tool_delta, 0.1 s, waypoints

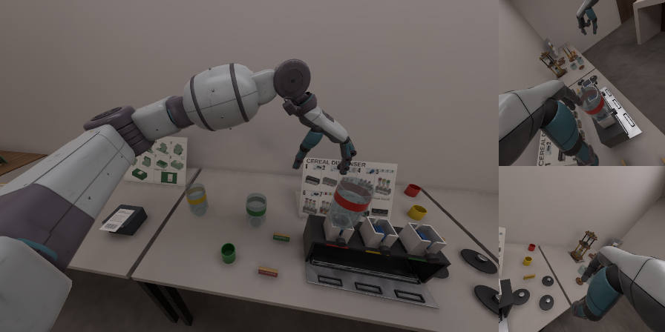R 640 227 97, 22 97 11, 86 -25 45, 30, tips 22 23 153, 22 93 155, 9 54 93. L 207 271 405, 1 100 2, -99 0 15, 109, tips 21 7 153, 30 -123 155, 5 -123 155. Base. Camera 685, 0 56 83, 100 0 0

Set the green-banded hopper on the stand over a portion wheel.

R469516477500503492501t500501500i500499500m500500500 L467586532500500493499t500499500i500500500m500499500 B500500500
